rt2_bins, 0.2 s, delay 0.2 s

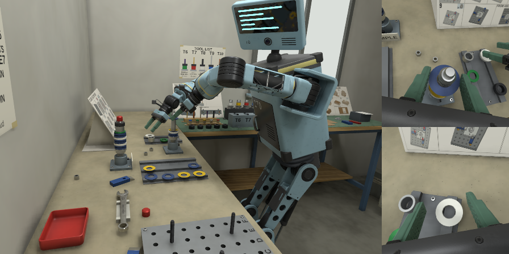R 673 -228 65, 62 35 -70, 49 -87 0, 67. L 545 -26 183, 69 -16 -70, -23 -97 0, 48. Base. Camera 619 1209 463, -13 -96 -26, -99 12 4

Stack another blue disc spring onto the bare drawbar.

0 128 128 128 128 128 128 99 128 128 114 128 128 128 173 128 128 128
